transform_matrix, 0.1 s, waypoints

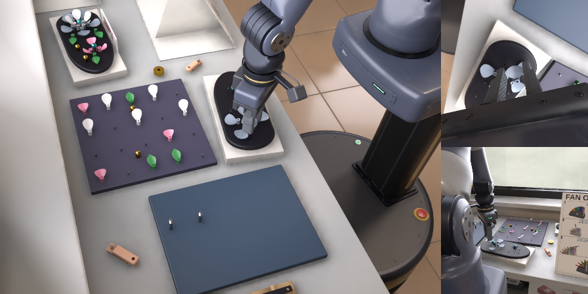R 444 36 74, -1 0 -100, 83 56 0, 28. Base. Camera 863 580 815, -35 -53 -77, -88 47 7
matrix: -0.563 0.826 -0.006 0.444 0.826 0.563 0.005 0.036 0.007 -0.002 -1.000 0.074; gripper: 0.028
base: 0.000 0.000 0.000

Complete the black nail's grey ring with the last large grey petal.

matrix: -0.441 0.898 -0.014 0.433 0.898 0.441 0.000 0.043 0.006 -0.012 -1.000 0.074; gripper: 0.000
base: 0.000 0.001 0.000
